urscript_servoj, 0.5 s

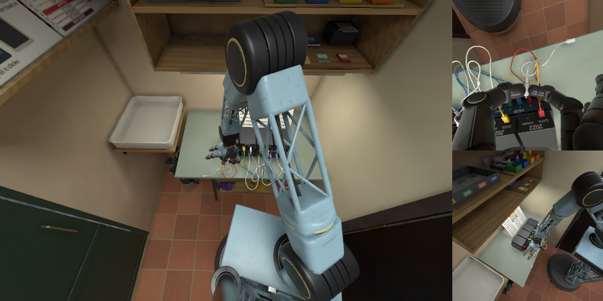R joints -44 41 -4 122 9 16 -55, 478 350 147, 2 1 -100, 6 100 1, 3, tips 0 -16 159, 30 125 156, 0 11 161, -30 126 155. Torso joints 700. Base. Camera 8 224 999, 53 16 -83, 28 -96 0
servoj([-0.7621, 0.7131, -0.0747, 2.1236, 0.1595, 0.2877, -0.9590])
rq_move(249)
set_thumb([0.000, -0.016, 0.159])
set_index([0.030, 0.125, 0.156])
set_middle([0.000, 0.011, 0.161])
set_ring([-0.030, 0.126, 0.155])
set_torso([0.700])
set_base([0.000, 0.000, 0.0000])

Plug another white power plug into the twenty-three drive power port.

servoj([-0.6620, 0.6848, -0.0790, 2.2362, 0.2123, 0.2188, -0.9099])
rq_move(255)
set_thumb([0.000, 0.003, 0.146])
set_index([0.030, 0.126, 0.155])
set_middle([0.000, -0.018, 0.140])
set_base([0.000, 0.000, 0.0001])
